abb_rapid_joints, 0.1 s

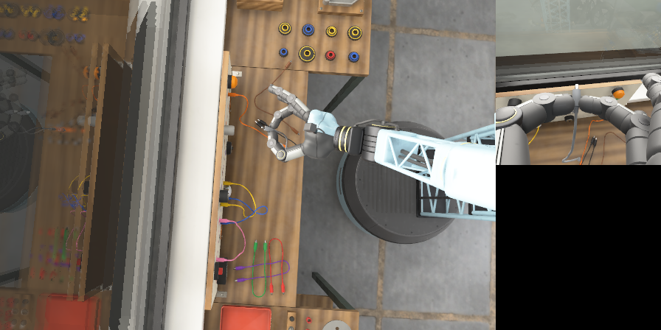R joints -20 40 -24 136 5 -54 107, 731 -69 417, 87 -19 -46, -21 -98 0, 4, tips 0 -17 158, 30 95 176, 0 10 161, -30 95 177. Torso joints 806. Base. Camera 793 118 1467, 0 -9 -100, -100 -3 1
MoveAbsJ [-19.8,40.0,-24.3,136.4,4.7,-53.9,107.0], vmax, fine, tool0;
g_MoveTo 4.0;
Set_thumb [0.0,-16.9,158.1];
Set_index [30.3,95.0,176.4];
Set_middle [0.0,10.4,161.0];
Set_ring [-30.3,94.9,176.6];
Set_torso [805.7];
Set_base [0.0,0.0,0.0];

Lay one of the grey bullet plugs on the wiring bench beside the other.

MoveAbsJ [-22.2,40.6,-23.7,137.5,6.6,-52.6,107.1], vmax, fine, tool0;
g_MoveTo 0.0;
Set_thumb [0.0,-7.8,152.2];
Set_index [30.3,94.4,176.4];
Set_middle [0.0,-5.1,151.0];
Set_ring [-30.3,94.8,176.7];
Set_base [0.1,0.0,0.0];
